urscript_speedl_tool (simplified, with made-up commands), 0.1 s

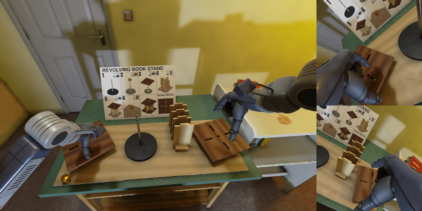R 203 320 304, -17 99 -1, -8 0 100, 72, tips 15 -12 123, 15 105 124, 6 44 74, -10 40 67, -22 39 60. L -259 474 321, -3 100 -7, 8 -6 -99, 50, tips 15 -1 125, 15 -88 126, 6 -44 75, -10 -40 66, -21 -39 60. Base. Camera 605, 0 64 77, 100 0 0

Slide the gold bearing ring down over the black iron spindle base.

right: speedl(in_tool([0.000, 0.000, 0.000, 0.00, 0.00, 0.00]), a=5)
right: rq_move(65)
right: set_thumb([0.000, 0.000, 0.000])
right: set_index([0.000, 0.000, 0.000])
right: set_middle([0.000, 0.000, 0.000])
right: set_ring([0.000, 0.000, 0.000])
right: set_little([0.000, 0.000, 0.000])
left: speedl(in_tool([-0.171, -0.152, 0.022, -0.27, -0.15, 0.06]), a=5)
left: rq_move(137)
left: set_thumb([0.000, 0.046, -0.002])
left: set_index([0.000, 0.030, -0.001])
left: set_middle([0.000, 0.000, 0.000])
left: set_ring([0.000, 0.000, 0.000])
left: set_little([0.000, 0.000, 0.000])
set_base([0.000, 0.000, 0.00])
